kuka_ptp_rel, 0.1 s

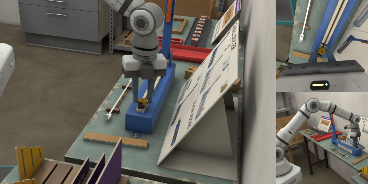R joints 29 44 78 0 59 -125, 618 -304 91, -1 0 -100, 99 12 0, 30. Torso joints 443. Base. Camera 506 -1198 592, 10 88 -47, 100 -9 4

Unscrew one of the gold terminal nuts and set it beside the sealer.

PTP_REL {A1 0.03, A2 0.09, A3 -0.18, A4 0.15, A5 0.00, A6 12.63}
GRIP(39.7)
